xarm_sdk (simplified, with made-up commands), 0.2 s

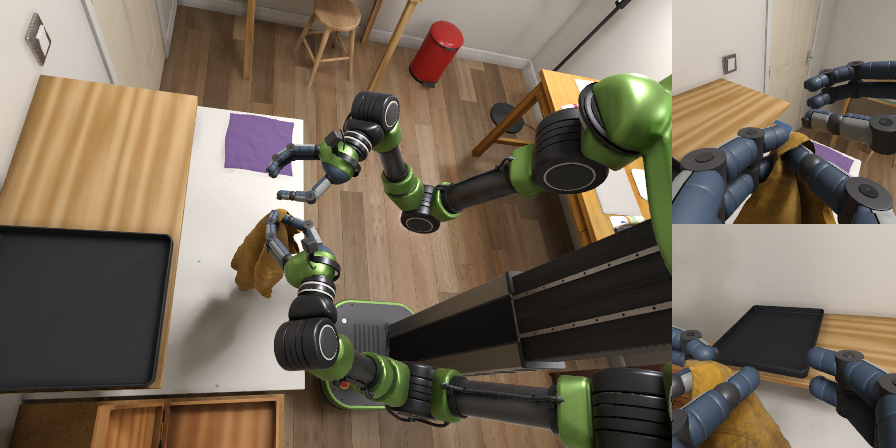R 592 -177 1390, 88 36 -31, 38 -93 -1, 34, tips 0 -26 146, 12 25 147, -12 25 147. L 587 -99 1385, 48 -83 -28, -86 -50 1, 0, tips 0 5 146, 12 -5 148, -12 -6 147. Base. Camera 649 195 2041, -23 -40 -89, -97 -1 25
right.set_servo_cartesian([591.5, -176.7, 1390.2, -178.9, -72.1, 21.2])
right.set_gripper_position(228)
right.move_thumb(0.0, -26.1, 145.7)
right.move_index(11.5, 24.6, 146.5)
right.move_middle(-11.5, 25.1, 146.5)
left.set_servo_cartesian([587.0, -99.3, 1385.3, 178.5, -73.9, -58.3])
left.set_gripper_position(0)
left.move_thumb(0.0, 5.3, 146.3)
left.move_index(11.5, -5.2, 147.5)
left.move_middle(-11.5, -6.4, 147.4)
base.move(0.0, 0.0, 0.0)

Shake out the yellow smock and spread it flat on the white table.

right.set_gripper_position(229)
right.move_thumb(0.0, -26.4, 145.6)
right.move_index(11.5, 25.0, 146.6)
right.move_middle(-11.5, 25.9, 146.4)
left.set_servo_cartesian([587.0, -99.4, 1385.5, 178.1, -74.0, -57.9])
left.move_thumb(0.0, -27.3, 124.1)
left.move_index(11.5, 19.5, 133.3)
left.move_middle(-11.5, 19.3, 133.3)
